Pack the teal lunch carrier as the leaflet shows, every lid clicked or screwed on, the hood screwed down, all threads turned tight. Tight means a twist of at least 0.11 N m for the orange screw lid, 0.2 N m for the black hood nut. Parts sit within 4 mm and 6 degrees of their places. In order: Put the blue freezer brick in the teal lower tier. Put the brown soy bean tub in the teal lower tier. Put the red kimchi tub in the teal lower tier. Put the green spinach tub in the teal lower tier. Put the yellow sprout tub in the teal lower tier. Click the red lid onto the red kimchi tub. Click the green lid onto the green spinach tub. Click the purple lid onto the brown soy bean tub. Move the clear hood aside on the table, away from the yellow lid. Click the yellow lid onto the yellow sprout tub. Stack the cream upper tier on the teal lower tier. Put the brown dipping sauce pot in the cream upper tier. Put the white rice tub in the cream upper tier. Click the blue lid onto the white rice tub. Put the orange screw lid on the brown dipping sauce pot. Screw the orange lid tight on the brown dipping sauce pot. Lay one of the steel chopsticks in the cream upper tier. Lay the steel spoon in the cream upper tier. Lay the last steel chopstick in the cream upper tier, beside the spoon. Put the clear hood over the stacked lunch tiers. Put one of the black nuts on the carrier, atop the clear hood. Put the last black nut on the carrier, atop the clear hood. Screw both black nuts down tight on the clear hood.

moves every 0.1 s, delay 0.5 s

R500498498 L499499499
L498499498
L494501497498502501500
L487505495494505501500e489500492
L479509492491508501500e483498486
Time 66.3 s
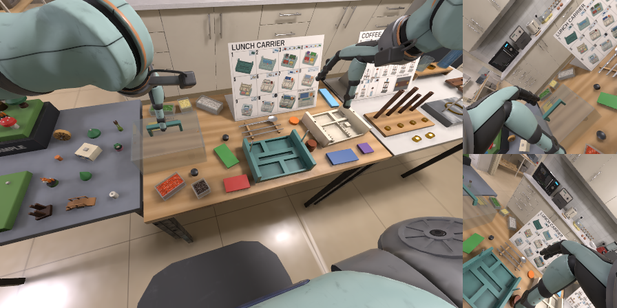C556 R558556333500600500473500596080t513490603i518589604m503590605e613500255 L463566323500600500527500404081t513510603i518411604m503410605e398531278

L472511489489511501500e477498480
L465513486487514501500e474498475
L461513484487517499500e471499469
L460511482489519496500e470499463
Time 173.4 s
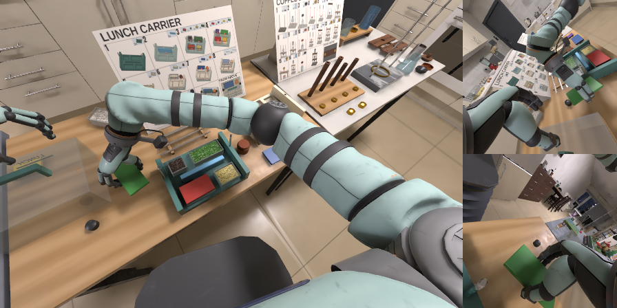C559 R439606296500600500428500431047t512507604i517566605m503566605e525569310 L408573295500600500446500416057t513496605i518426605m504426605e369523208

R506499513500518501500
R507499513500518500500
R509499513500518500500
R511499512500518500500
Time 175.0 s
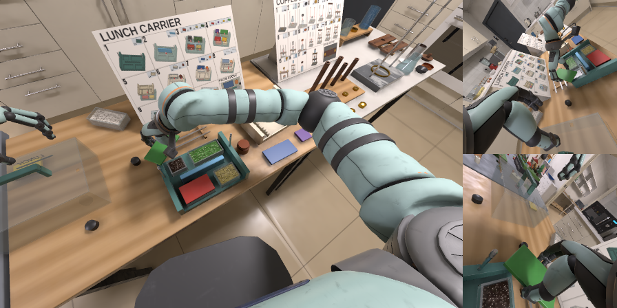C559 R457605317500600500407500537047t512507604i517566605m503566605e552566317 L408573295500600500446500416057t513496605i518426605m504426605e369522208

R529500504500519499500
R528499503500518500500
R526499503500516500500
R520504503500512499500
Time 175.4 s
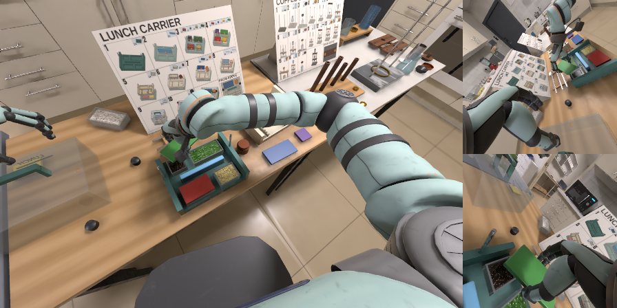C559 R469605319499600501421499561047t512507604i517566605m503566605e561566317 L408573295500600500446500416057t513496605i518426605m504426605e369522208

R512508501499507499500
R506505500
R502500500500501500500t500521498i501488499
R501499499
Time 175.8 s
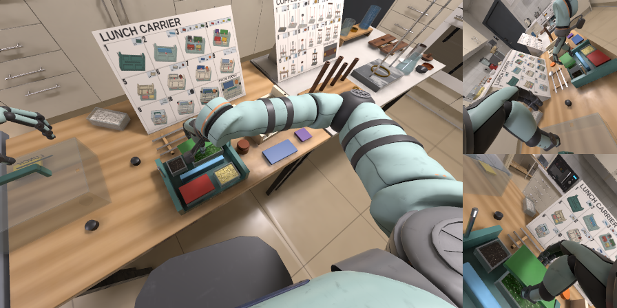C559 R481605321499600501441499581047t512507604i517566605m503566605e568565316 L408573295500600500446500416057t513496605i518426605m504426605e369522208

hold
hold
hold
R500499500
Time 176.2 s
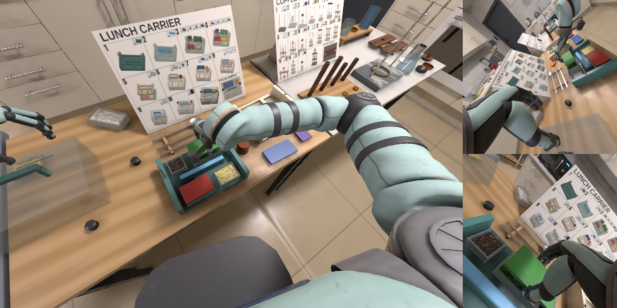C559 R486608322500600500449500586047t512507604i517566605m503566605e572566315 L408573295500600500446500416057t513496605i518426605m504426605e369522208

R500502500
R500504500500499500500
R500504499499499500500
R500504500
R500504500t502521497i499488498m500492499
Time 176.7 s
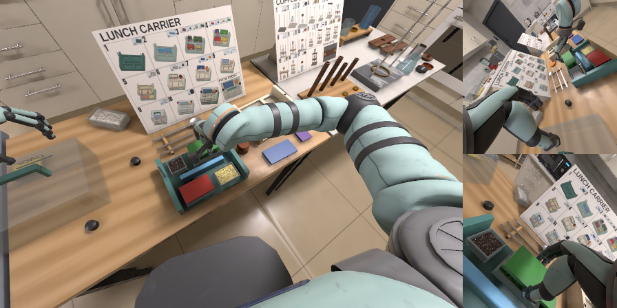C559 R486608322500600500449500586047t511507605i519566606m504567605e572566315 L408573295500600500446500416057t513496605i518426605m504426605e369523208

R501504500500499500500
R501504500
R501504499
R501504499
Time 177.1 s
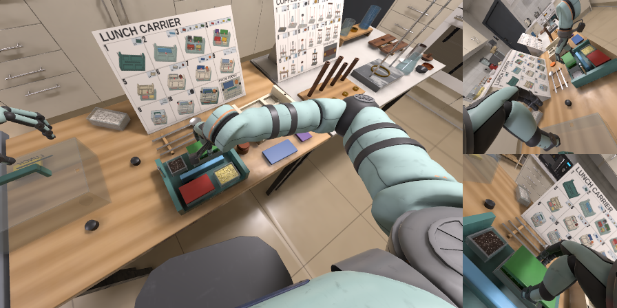C559 R485610322500600499448501586047t511507605i519566606m504567605e572567315 L408573295500600500446500416057t513496605i518426605m504426605e369523208

R501504500
R501503499
R501501499
hold
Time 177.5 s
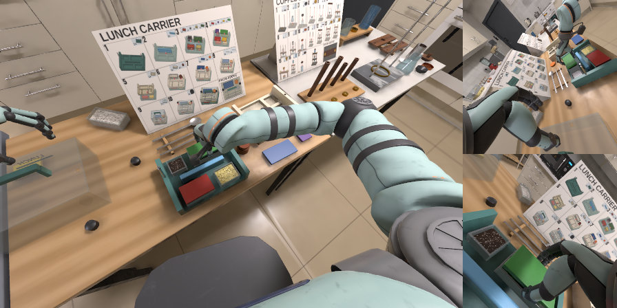C559 R485613322500600499447501585046t511507604i518566606m504567606e572569314 L408573295500600500446500416057t513496605i518426605m504426605e369523208

R501500499499500500500t502521497
hold
hold
R501502500t503524496i499486497m500491498
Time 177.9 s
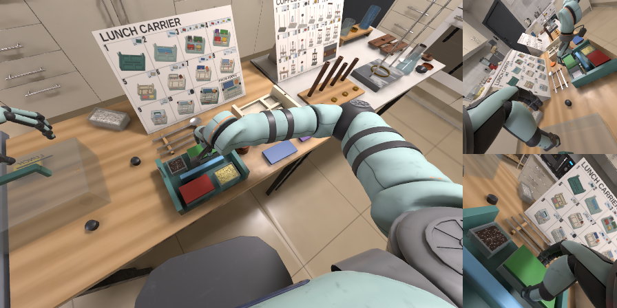C559 R485615322500600499447501585046t512507605i518566605m503567606e572570314 L408573295500600500446500416057t513496605i518426605m504426605e369523208

R501504500t503526496i499485497
R501505499m500491498
R501507499t503527495
R501508499
R501508499t502527496i500485497
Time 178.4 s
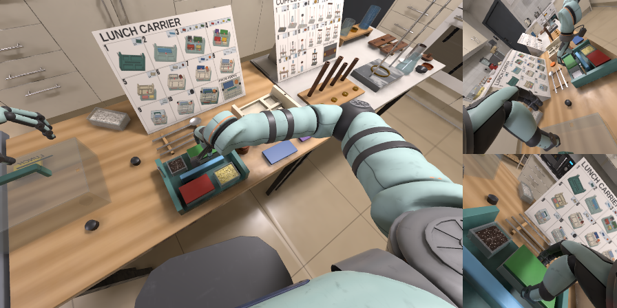C559 R485615322500600499447501585046t512507604i518566605m503566605e572570314 L408573295500600500446500416057t513496605i518426605m504426605e369523208

hold
hold
R501501499
R502497499
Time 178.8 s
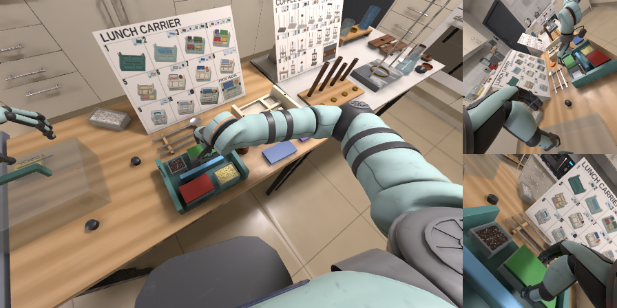C559 R485615323500600499447501585046t512507604i517565605m503566605e572571314 L408573296500600500446500416057t513496605i518426605m504426605e369523209

R501497499
hold
hold
hold
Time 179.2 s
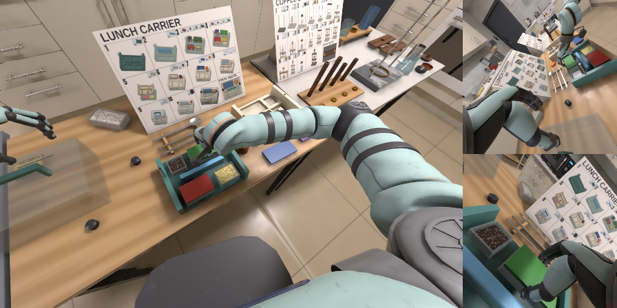C559 R485616323500600499447501585046t512507604i518565605m503566605e571571314 L408573296500600500446500416057t513496605i518426605m504426605e369523209

R501498499t501520497i500488498m500493498
R502498499t500507500i500496500m500497500
R502498498t500499500i500501500m500501500
R502498497t500499500i500501500m500501500
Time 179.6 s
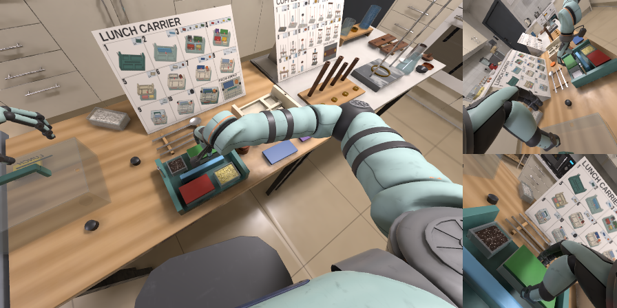C559 R485615322500600499447501585046t512507604i518565605m503566605e572570314 L408573295500600500446500416057t513496605i518426605m504426605e369522208

Rt500498500i500501500m500502500
Rt500498500i500501500m500502500
R501499499t500496500i500505500m500506500
Rt500499500i500506500m500506500
Rt500501500m500504500
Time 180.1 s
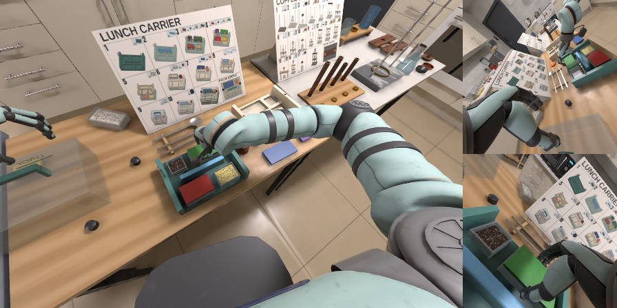C559 R485615322500600499447501585049t512505604i518567605m503567606e572570314 L408573295500600500446500416057t513496605i518426605m504426605e369522208

Ri500502500m500501500
hold
Ri500499500e498483506
Re495467511
Re493462511
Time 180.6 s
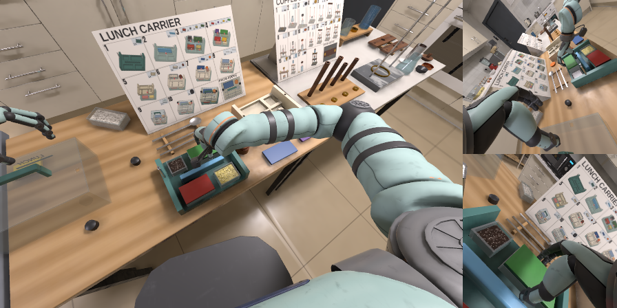C559 R485615322500600498447501585058t512503605i518573605m503573606e572570314 L408573295500600500446500416057t513496605i518426605m504426605e369522208

Re491462509
Re489462507
Re491473504
hold
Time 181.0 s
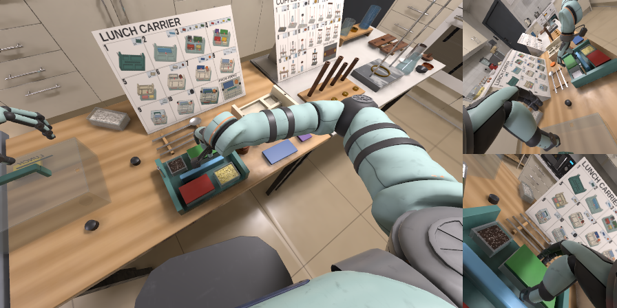C559 R485615322500600499447501585058t512504604i518574605m503574606e572567315 L408573295500600500446500416057t513496605i518426605m504426605e369522208

hold
hold
R501489499
R501478499t500499500i500501500m500501500
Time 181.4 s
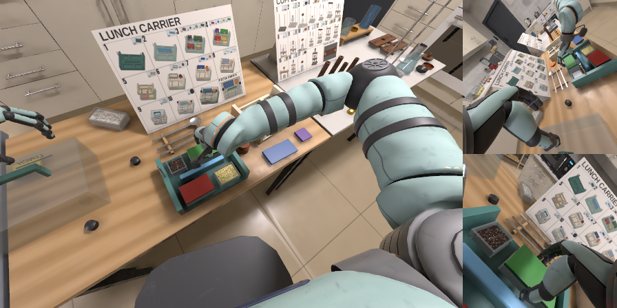C559 R485615322500600499447501585057t512504604i518574605m503574606e568550319 L408573295500600500446500416057t513496605i518426605m504426605e369522208

R502467500
R504458500
R514457503
R527462507
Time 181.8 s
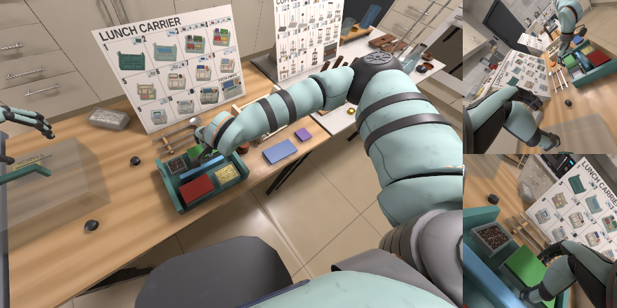C559 R485614321500600498447502585057t512504604i518574605m503574606e567547319 L408573295500600500446500416057t513496605i518426605m504426605e369522208

R540479510500501500500
R548496513
R551505514
R552508514500501499500e544498473
